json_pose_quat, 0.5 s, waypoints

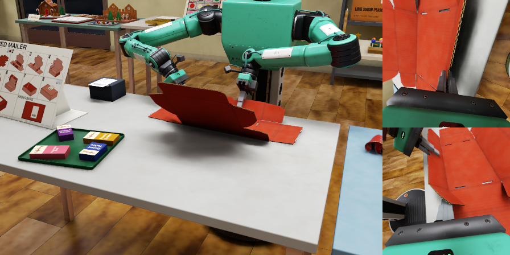R 477 -164 47, 3 71 -70, 100 -5 0, 0. L 469 43 35, 62 -4 -78, -78 3 -62, 3. Base. Camera 1884 459 567, -84 -37 -39, -41 91 0
{"right": {"position": [0.477, -0.164, 0.047], "rotation": [0.266, -0.669, -0.636, -0.277], "gripper": 0.000}, "left": {"position": [0.469, 0.043, 0.035], "rotation": [0.223, -0.655, 0.680, -0.241], "gripper": 0.003}, "base": [0.000, 0.000, 0.000]}

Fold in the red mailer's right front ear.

{"right": {"position": [0.522, -0.146, 0.076], "rotation": [0.267, -0.669, -0.637, -0.276], "gripper": 0.016}, "left": {"rotation": [0.221, -0.654, 0.682, -0.242], "gripper": 0.000}}
